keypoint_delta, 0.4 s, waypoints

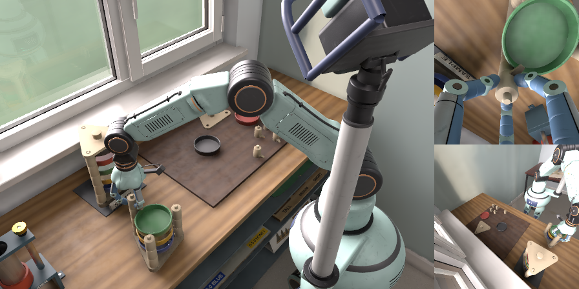R -235 860 717, -1 100 0, -34 0 -94, 23, tips 0 -19 145, 17 10 146, -18 10 146. Base. Camera 1041, 1 66 75, 100 -2 0

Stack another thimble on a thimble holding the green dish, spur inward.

R500494500503501509496501490t500493500i506503500m495503500 B500500500
